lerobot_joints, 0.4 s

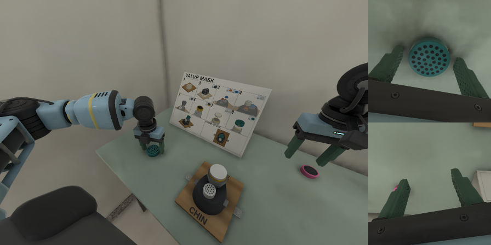R joints 145 30 -105 88 -70 89 49, 558 -158 166, 0 -1 -100, -11 99 -1, 64. L joints 122 63 -95 111 88 -85 61, 482 332 20, 0 0 -100, 23 -97 0, 77. Torso joints 329. Base. Camera 216 40 444, 71 37 -60, 46 -89 0
{"right_j1.pos": 145.3, "right_j2.pos": 29.8, "right_j3.pos": -104.6, "right_j4.pos": 87.5, "right_j5.pos": -70.1, "right_j6.pos": 88.7, "right_j7.pos": 48.6, "right_grip.pos": 58, "left_j1.pos": 121.9, "left_j2.pos": 63.5, "left_j3.pos": -95.3, "left_j4.pos": 110.6, "left_j5.pos": 87.9, "left_j6.pos": -84.9, "left_j7.pos": 60.6, "left_grip.pos": 70, "t1.pos": 328.8, "forward.pos": 0.0, "left.pos": 0.0, "turn_left.pos": 0.0}

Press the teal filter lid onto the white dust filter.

{"right_j1.pos": 145.3, "right_j2.pos": 29.8, "right_j3.pos": -104.6, "right_j4.pos": 87.5, "right_j5.pos": -70.1, "right_j6.pos": 88.7, "right_j7.pos": 48.6, "right_grip.pos": 58, "left_j1.pos": 121.7, "left_j2.pos": 63.1, "left_j3.pos": -95.5, "left_j4.pos": 110.4, "left_j5.pos": 87.5, "left_j6.pos": -85.0, "left_j7.pos": 60.8, "left_grip.pos": 34, "t1.pos": 328.8, "forward.pos": 0.0, "left.pos": -0.1, "turn_left.pos": 0.0}
